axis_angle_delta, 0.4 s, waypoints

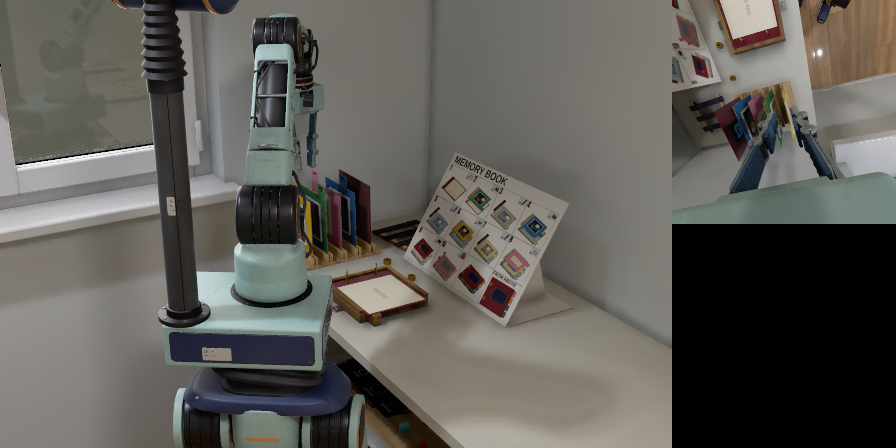R 630 8 282, 1 -3 -100, -57 82 -3, 26. Base. Camera -1437 -246 954, 92 8 -37, 8 -100 -1

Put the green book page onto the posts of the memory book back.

position: 2.1 -3.5 -4.0; rotation: 0.90 -0.43 -0.03 0.1
